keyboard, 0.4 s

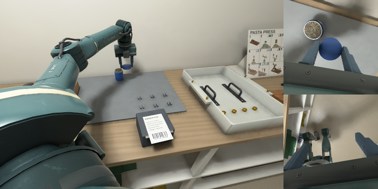R 453 55 -24, 0 100 0, 71 0 -70, 110. L -89 338 692, -2 98 19, 98 -2 20, 51. Base. Head 45 39. Camera 455, 0 63 78, 100 0 0

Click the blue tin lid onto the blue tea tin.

L> a46 f4 w15 x10
